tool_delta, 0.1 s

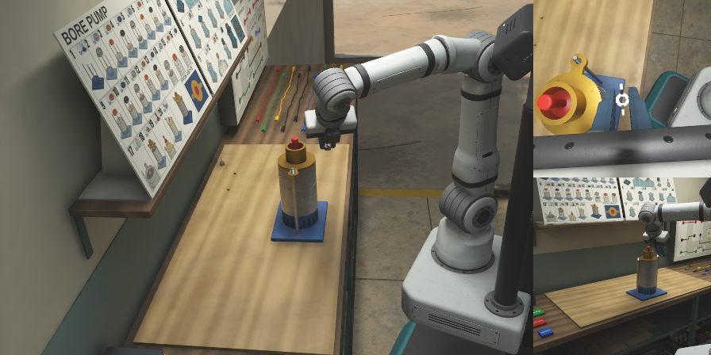R 90 637 1205, -4 83 55, 100 -1 8, 15. Base. Camera 871, -4 51 86, 100 9 0

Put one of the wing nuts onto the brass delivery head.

R477476477513500481485 B500500500
